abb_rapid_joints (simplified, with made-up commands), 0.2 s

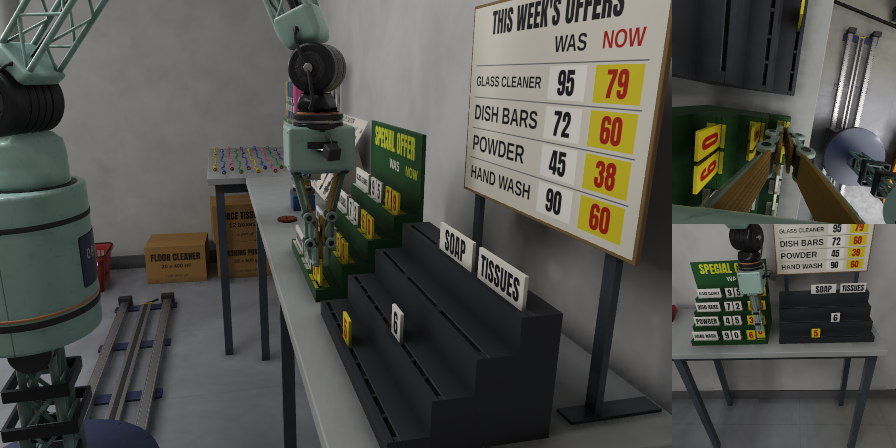R joints 29 39 118 -1 23 -118, 614 -324 918, 0 0 -100, -100 1 0, 4. Torso joints 166. Camera 430 -1290 1245, 21 94 -26, 98 -22 0
MoveAbsJ [28.9,38.9,118.1,-0.6,23.1,-117.8], v10, fine, tool0;
g_MoveTo 3.7;
Set_torso [165.8];

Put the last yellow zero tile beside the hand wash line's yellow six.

MoveAbsJ [28.9,39.2,118.1,-0.6,22.7,-117.7], v30, fine, tool0;
g_MoveTo 0.0;
